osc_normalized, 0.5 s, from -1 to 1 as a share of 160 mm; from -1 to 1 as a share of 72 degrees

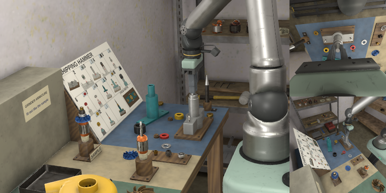R 335 -228 161, 0 0 -100, 0 100 0, 15. Camera -136 1357 757, 36 -86 -35, -93 -36 -7

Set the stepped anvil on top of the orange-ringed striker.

[0.000, 0.001, -0.039, 0.000, 0.000, 0.000, 1.00]
